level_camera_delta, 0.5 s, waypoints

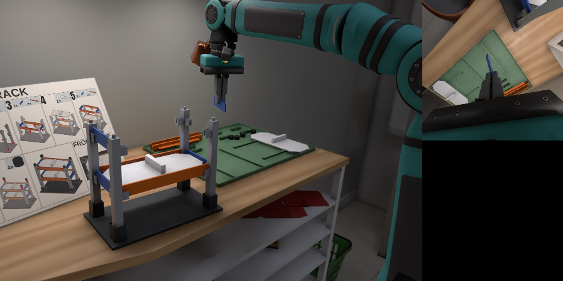R 34 223 1001, 0 100 1, -95 0 -31, 3. Camera 446, 1 33 95, 100 -4 0

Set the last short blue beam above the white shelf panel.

R474475355499469500497
